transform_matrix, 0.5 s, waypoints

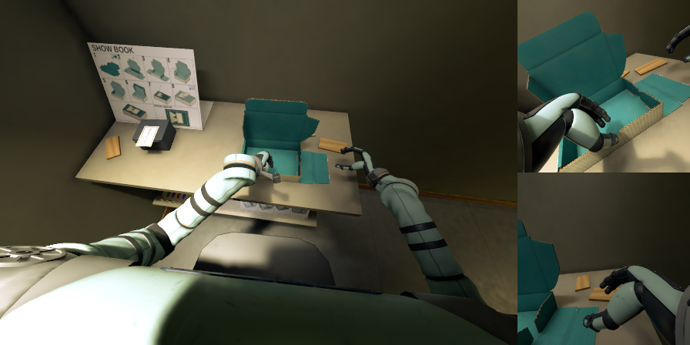R 471 -251 82, 37 75 -55, 93 -35 15, 50, tips 13 8 105, 18 71 105, 3 70 105. L 398 1 87, 1 -34 -94, -100 0 -2, 22, tips 12 -22 105, 17 -57 106, 3 -56 105. Base. Head 6 56. Camera 109 6 602, 47 5 -88, 10 -100 -1
right matrix: 0.075 0.925 0.371 0.471 0.565 -0.346 0.749 -0.251 0.822 0.154 -0.549 0.082; gripper: 0.050; thumb: 0.013 0.008 0.105; index: 0.018 0.071 0.105; middle: 0.003 0.070 0.105
left matrix: -0.006 -1.000 0.015 0.398 -0.940 0.001 -0.341 0.001 0.341 -0.016 -0.940 0.087; gripper: 0.022; thumb: 0.012 -0.022 0.105; index: 0.017 -0.057 0.106; middle: 0.003 -0.056 0.105
base: 0.000 0.000 0.000
head: 0.097 0.982

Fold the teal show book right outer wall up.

right matrix: 0.120 0.902 0.415 0.473 0.517 -0.414 0.749 -0.264 0.848 0.125 -0.516 0.044
left matrix: -0.007 -1.000 0.015 0.398 -0.940 0.001 -0.340 0.001 0.340 -0.016 -0.940 0.087
